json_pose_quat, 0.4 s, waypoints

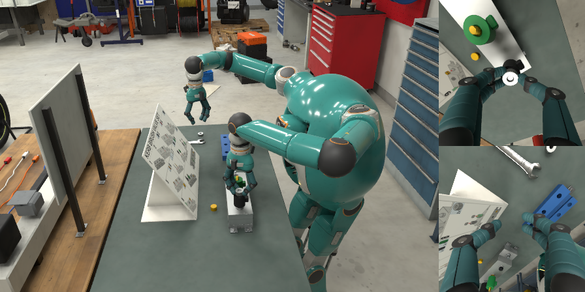R 419 -297 177, 0 1 -100, -93 -37 0, 34, tips 0 -26 145, 12 25 147, -12 25 147. L 414 180 132, 1 -1 -100, -60 80 -1, 18, tips 0 17 145, 12 -17 146, -12 -18 147. Base. Camera 755 1065 830, -26 -83 -49, -95 32 -4
{"right": {"position": [0.419, -0.297, 0.177], "rotation": [0.003, -0.829, 0.560, 0.003], "gripper": 0.034, "thumb": [0.000, -0.026, 0.145], "index": [0.012, 0.025, 0.147], "middle": [-0.012, 0.025, 0.147]}, "left": {"position": [0.414, 0.180, 0.132], "rotation": [0.002, -0.316, 0.949, -0.004], "gripper": 0.018, "thumb": [0.000, 0.017, 0.145], "index": [0.012, -0.017, 0.146], "middle": [-0.012, -0.018, 0.147]}, "base": [0.000, 0.000, 0.000]}

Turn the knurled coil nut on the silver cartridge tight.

{"right": {"position": [0.419, -0.297, 0.178], "gripper": 0.033, "thumb": [0.000, -0.026, 0.146], "middle": [-0.012, 0.024, 0.147]}, "left": {"position": [0.414, 0.181, 0.132], "rotation": [0.004, -0.393, 0.919, -0.001], "gripper": 0.020, "thumb": [0.000, 0.019, 0.145], "index": [0.012, -0.019, 0.146], "middle": [-0.012, -0.019, 0.147]}}
